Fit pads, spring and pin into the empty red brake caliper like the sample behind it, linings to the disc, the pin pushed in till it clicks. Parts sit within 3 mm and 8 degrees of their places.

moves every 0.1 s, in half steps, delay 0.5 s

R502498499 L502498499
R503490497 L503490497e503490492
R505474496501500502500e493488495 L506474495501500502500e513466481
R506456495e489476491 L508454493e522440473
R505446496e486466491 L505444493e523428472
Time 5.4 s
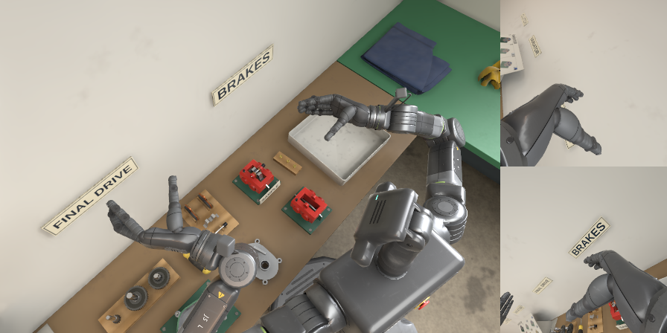C562 R535682377412505452452503588096t515488623i521606624m504606625r487607622l472604602e646731395 L443649313454489588588507547096t515512623i521394624m504394625r487393622l472396602e451693226

R503444497e489458491 L503444497e523426475
R500450500e494460490 L501450502e521430479
R498460504e498464489 L498460504e518436481
R497470505e501470486 L497470505e517440483
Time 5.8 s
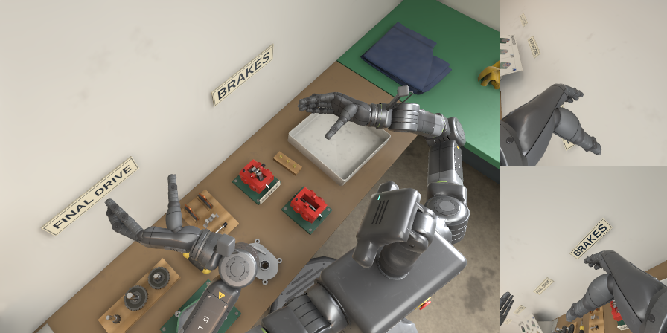C562 R535678377412504452452502588096t515488623i521606624m504606625r487607622l472604602e646729394 L444645312454488588588507546096t515512623i521394624m504394625r487393622l472396602e452690224

R497484505499500498500e504482486 L497484505499500498500e514452485
Re503496492 L500496506
hold
hold
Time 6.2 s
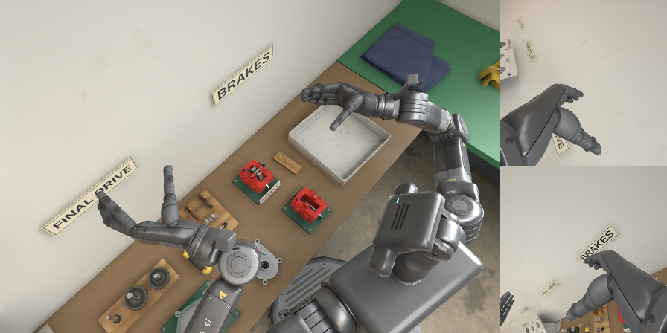C562 R536668376412504452452502588096t515488623i521606624m504606625r487607622l472604602e643722392 L444635312455488588588507546096t515512623i521394624m504394625r487393622l472396602e457676219

R501496502
hold
B499499501
B492493508
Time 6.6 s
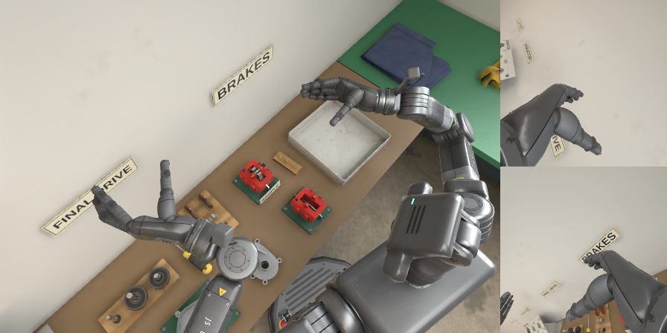C562 R535665377412505452452503588096t515488623i521606624m504606625r487607622l472604602e644718390 L444632313454489588588507546096t515512623i521394624m504394625r487393622l472396602e459666216

B482483519
B471472531
B462464540
B456459546
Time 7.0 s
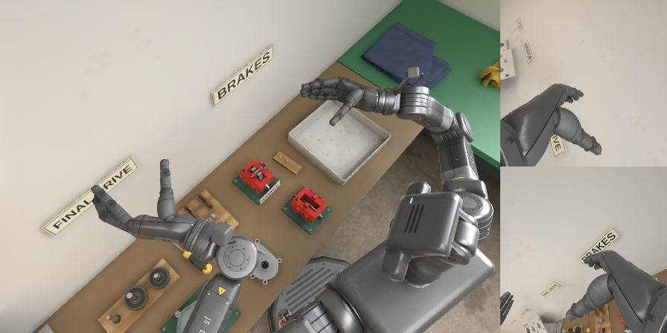C562 R535665377412505452452503588096t515488623i521606624m504606625r487607622l472604602e644718390 L443632313454489588588507546096t515512623i521394624m504394625r487393622l472396602e459667217

B456457547
B458459545
B464465539
B472473531
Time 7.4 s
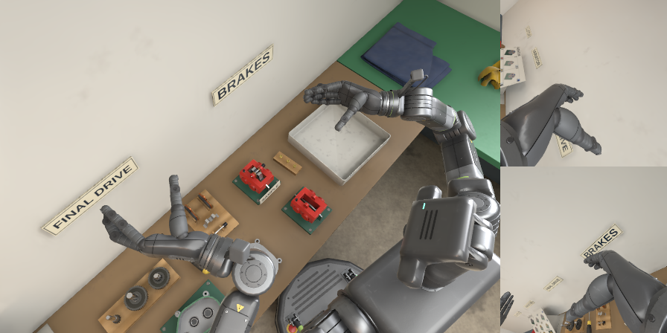C562 R539665372415505447447503585096t515488623i521606624m504606625r487607622l472604602e647718391 L451633302449489585585507552096t515512623i521394624m504394625r487393622l472396602e471666209

B482483520
B492493508
hold
hold
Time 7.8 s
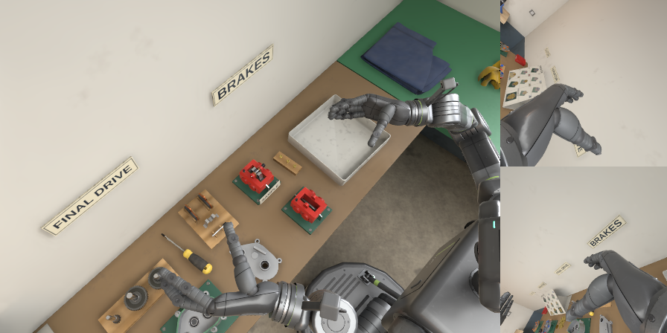C562 R554665360423505436436503577096t515488623i521606624m504606625r487607622l472604602e656718394 L476632279438488578578507563096t515512623i521394624m504394625r487393622l472396602e505666190

hold
hold
hold
hold
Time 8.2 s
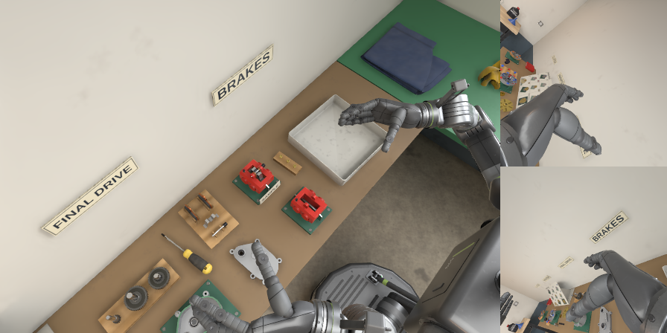C562 R558665357426504433433503574096t515488623i521606624m504606625r487607622l472604602e659718396 L485632273435489575574507566096t515512623i521394624m504394625r487393622l472396602e522667183

hold
R498500501
hold
hold
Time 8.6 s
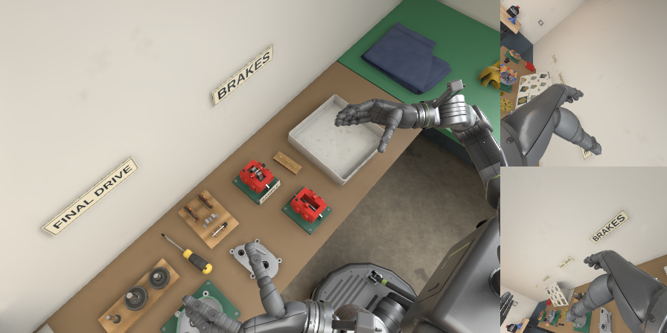C562 R557665357426505433433503574096t515488623i521606624m504606625r487607622l472604602e659718396 L483632273435489575575507566096t515512623i521394624m504394625r487393622l472396602e522667183

Rm500498500
Ri498500500m500481499r500489501l500498501
Ri496500500m500456485r500458494l502476507
Ri495500500m502444462r502436467l506446496
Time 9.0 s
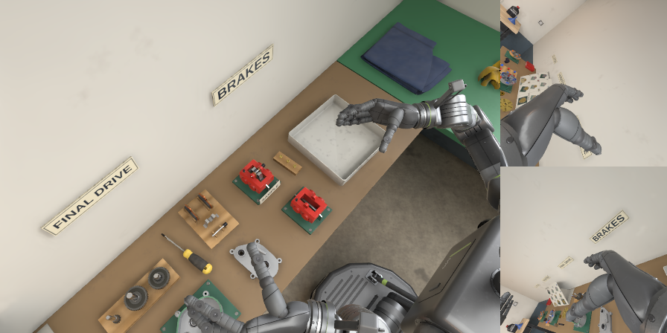C562 R557665357426505433433503574096t515488623i521606624m504606625r487607622l472604602e659718396 L484632273435489575575507566096t515512623i521394624m504394625r487393622l472396602e522667183

Rm502458456r503448447l507438468
Ri498500500m502481468r502475456l504461454
Rl502488462
Rm500499493
Rm500500495r500501495l501501494
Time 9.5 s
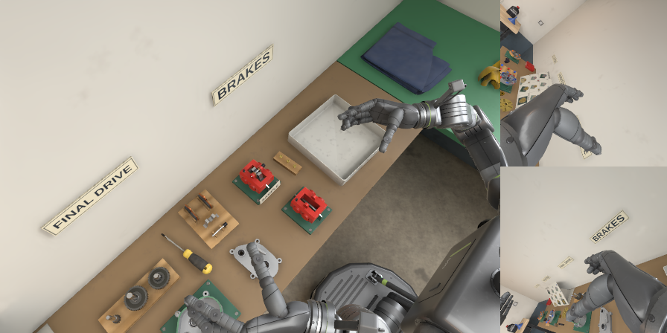C562 R557665357426505433433503574087t515488623i518605624m504574618r487579620l473590608e659718396 L484632273435489575575507566096t515512623i521394624m504394625r487393622l472396602e522667183

Lm500502500
Rl500500499 Li498500500m500519499r500511501l500502501
Li496500500m500544485r500542494l502524507
Li495500500m502556462r502564467l506554496
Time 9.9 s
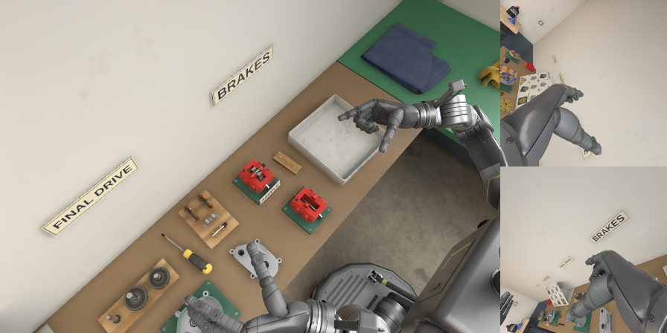C562 R557665357426505433433503574072t515488623i516605624m506543579r490539571l478539563e659718396 L484632273435489575575507566096t515512623i521394624m504394625r487393622l472396602e522667183

Lm502542456r503552448l507562468
Li498500500m502519468r502523454l504539454
Lr501504475l502512462
Lm500501494
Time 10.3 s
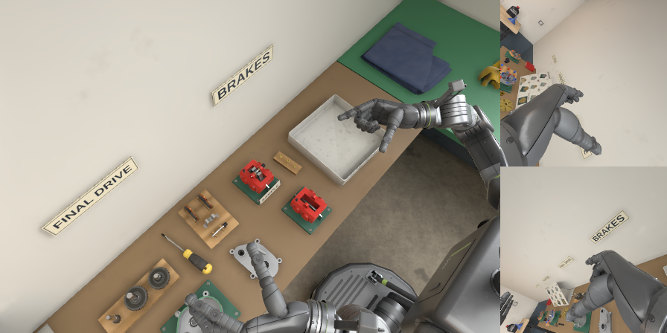C562 R557665357426505433433503574072t515488623i516605624m506544574r490540567l479539560e659718396 L484632273435489575575507566096t515512623i520394624m504405625r487400622l472397603e522667183

Lm500500495r500500498
Lr500500498l500500498
L499500498497500500500
L495504497496498498500r500500499
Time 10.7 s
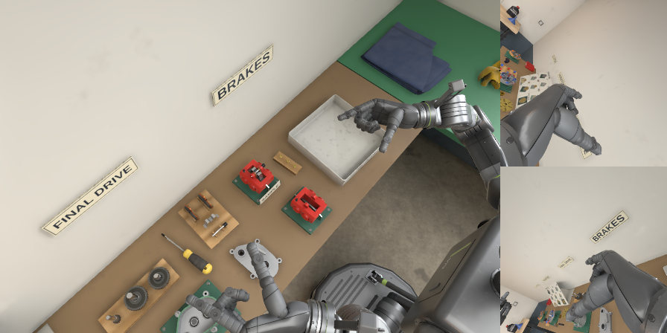C562 R557665357426505433433503574072t515488623i516605624m506544574r490540566l479539560e659718396 L484632273435489575575507566071t515512623i516396624m506456580r490460571l478462570e522667183

L488508495492498497500
L483512493486496496500
L479516491482496494500
L475520490481496493500
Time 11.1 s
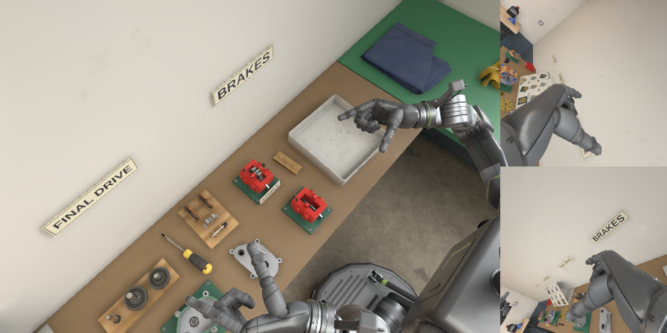C562 R557665357426505433433503574072t515488623i516605624m506544574r490540566l479539560e659718396 L484632273435489575575507566072t515512623i516395624m506457574r490460567l479461560e522667183

L470524487477496491500
L468528485472498490500e501520492
L467534484470498489500e502522487
L464540483467500489500
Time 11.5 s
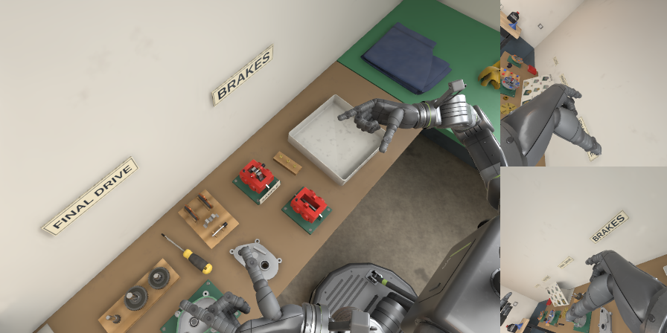C562 R557665357426505433433503574072t515488623i516605624m506544574r490540566l479539560e659718396 L481634271433496574573510567072t515512623i516395624m506457574r490460566l478461560e522668182

L461546483464502486500
L461550483463504485500
L463556485460508484500e496534495
L464562486456512486500e498536494
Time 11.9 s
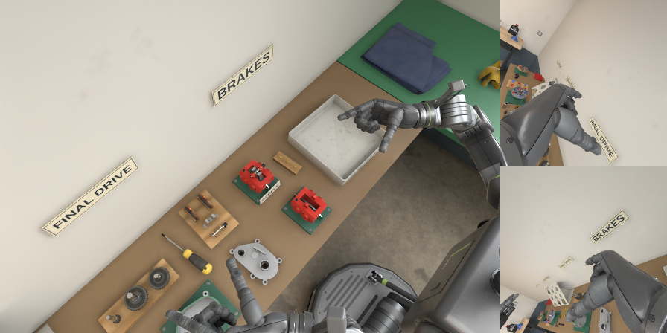C562 R557665357426505433433503574072t515488623i516605624m506544574r490540566l479539560e659718396 L474641268432513572573517566072t515512623i516395624m506457574r490460566l478461560e521672181

L467564489454516484500
L468570493454520484500
L470572497453526485500
L474574501454530487500
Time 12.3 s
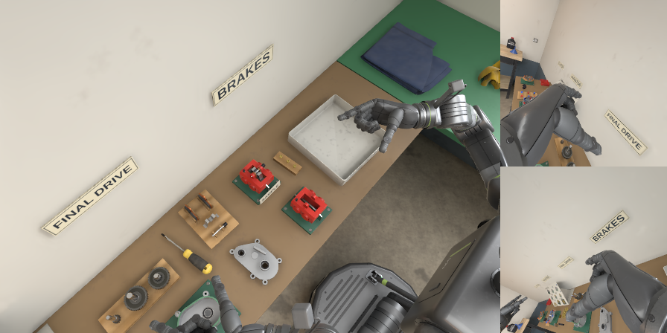C562 R557665357426505433433503574072t515488623i516605624m506544574r490540566l479539560e659718396 L467651264436537567576525559072t515512623i516395624m506457574r490460566l478461560e520679179

L478574506455534488500
L481574511455540491500e488540513
L485574516457544493500e485548516
L490572525459550496500e481546524
